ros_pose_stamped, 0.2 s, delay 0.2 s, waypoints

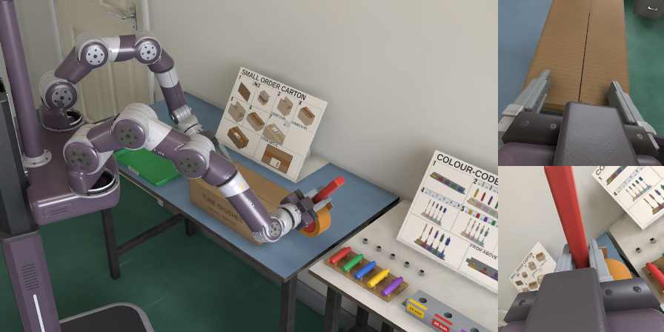R 642 -410 981, 95 32 -1, 25 -77 -59, 26. L 496 4 877, 26 -77 -59, -95 -32 0, 94. Base. Camera -179 -1632 2014, 37 76 -54, 90 -43 0
right_pose: {position: {x: 0.6419, y: -0.4105, z: 0.9810}, orientation: {x: -0.703, y: 0.109, z: -0.624, w: 0.323}}
right_gripper: {position: 0.0263}
left_pose: {position: {x: 0.4959, y: 0.0039, z: 0.8775}, orientation: {x: 0.723, y: -0.521, z: 0.368, w: 0.265}}
left_gripper: {position: 0.0940}
base: {forward: 0.0000, left: 0.0000, turn_left: 0.000}

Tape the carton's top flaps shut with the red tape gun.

right_pose: {position: {x: 0.6371, y: -0.3860, z: 1.0260}, orientation: {x: -0.708, y: 0.070, z: -0.637, w: 0.296}}
right_gripper: {position: 0.0000}
left_pose: {position: {x: 0.4937, y: 0.0044, z: 0.8683}, orientation: {x: 0.727, y: -0.523, z: 0.359, w: 0.261}}
base: {forward: -0.0002, left: 0.0001, turn_left: 0.000}
